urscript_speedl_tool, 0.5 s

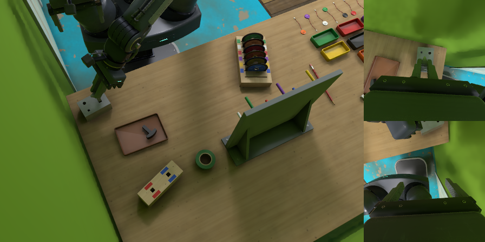R -260 741 626, 0 100 0, -95 0 -32, 110. L -217 845 453, -46 83 -31, -56 0 83, 14. Camera 946, 5 92 39, 100 -5 0

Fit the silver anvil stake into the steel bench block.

speedl(in_tool([0.000, 0.000, 0.000, 0.00, 0.00, 0.00]), a=5) # right
rq_move(0) # right
speedl(in_tool([-0.011, 0.001, 0.017, 0.00, 0.00, 0.00]), a=5) # left
rq_move(255) # left
